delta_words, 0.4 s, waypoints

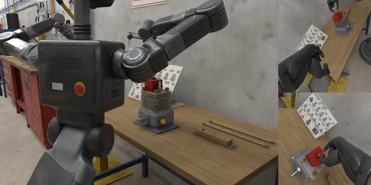R 71 179 1185, 0 100 0, 44 0 90, 14, tips 15 26 125, 15 67 125, 7 43 74, -10 40 66, -21 39 60. L -363 120 1396, 0 100 0, -100 0 -7, 12, tips 17 -28 106, 17 -67 108, 6 -43 74, -10 -40 66, -21 -39 59. Base. Camera 1233, 0 24 97, 100 1 0

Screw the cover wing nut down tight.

R right 1 down 22 ccw 21 close 9t500506500i500493500m500500500l500500500 L left 1 down 1 away 1 cw 1 open 1t500500500i500501500m500500500r500500499l499499499 B500500500
